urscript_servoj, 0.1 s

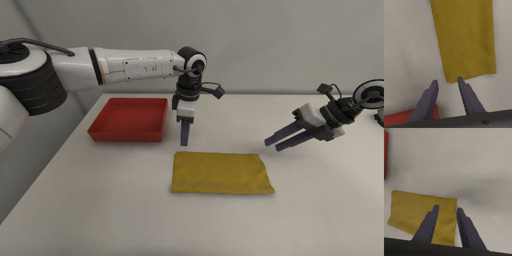R joints 43 63 -35 101 -88 83 35, 479 -282 896, 17 45 -88, -8 -88 -47, 41. L joints 98 5 -104 66 -76 87 -36, 511 26 897, -7 9 -99, -99 8 7, 44. Torso joints 333. Base. Head 0 45. Camera 151 0 1304, 71 0 -71, 0 -100 0
servoj([0.7452, 1.0953, -0.6132, 1.7680, -1.5411, 1.4407, 0.6039]) # right
rq_move(174) # right
servoj([1.7143, 0.0852, -1.8208, 1.1520, -1.3287, 1.5227, -0.6198]) # left
rq_move(167) # left
set_torso([0.333])
set_base([0.000, 0.000, 0.0000])
set_head([0.0014, 0.7864])

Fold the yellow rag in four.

servoj([0.7281, 1.1317, -0.6191, 1.8611, -1.5641, 1.4380, 0.6593]) # right
rq_move(162) # right
servoj([1.7101, 0.0556, -1.8232, 1.1044, -1.3109, 1.5309, -0.4813]) # left
set_head([0.0002, 0.7860])
